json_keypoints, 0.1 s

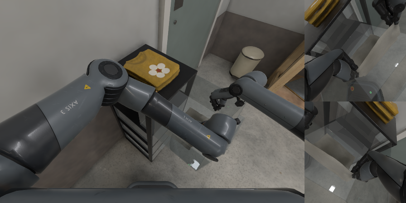R 502 -330 804, -18 -21 -96, 63 73 -28, 0, tips 13 43 124, 24 48 124, 6 52 126, -13 48 121. L 345 -196 801, -24 -15 -96, -81 -52 29, 0, tips 14 -40 124, 24 -48 124, 6 -49 126, -13 -48 121. Base. Head 0 55. Camera 122 0 1404, 57 0 -82, 0 -100 0
{"right": {"points": [523.4, -304.5, 919.6, 496.0, -337.2, 807.0, 508.6, -322.6, 801.5], "thumb": [13.3, 42.7, 123.5], "index": [23.6, 48.2, 124.2], "middle": [5.6, 51.7, 126.3], "ring": [-12.6, 47.8, 121.3]}, "left": {"points": [374.1, -178.5, 916.1, 336.8, -201.6, 804.0, 352.9, -191.2, 798.3], "thumb": [13.9, -40.3, 123.6], "index": [23.6, -48.4, 124.3], "middle": [5.6, -49.4, 125.9], "ring": [-12.6, -47.9, 121.1]}, "base": [0.0, 0.0, 0.000], "head": [0.001, 0.959]}

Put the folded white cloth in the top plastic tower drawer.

{"right": {"points": [534.2, -289.0, 915.5, 504.7, -324.8, 804.3, 517.5, -310.1, 798.1], "thumb": [21.5, 76.1, 106.2], "index": [21.8, 28.5, 114.2], "middle": [5.6, 37.5, 118.4], "ring": [-13.0, 47.8, 121.3]}, "left": {"points": [385.8, -164.8, 911.1, 345.6, -188.8, 800.2, 361.6, -178.5, 794.0], "thumb": [21.5, -72.9, 107.3], "index": [21.9, -30.5, 116.0], "middle": [5.6, -37.4, 119.1], "ring": [-13.1, -48.0, 121.2]}, "base": [-0.1, 0.0, 0.000], "head": [0.003, 0.959]}
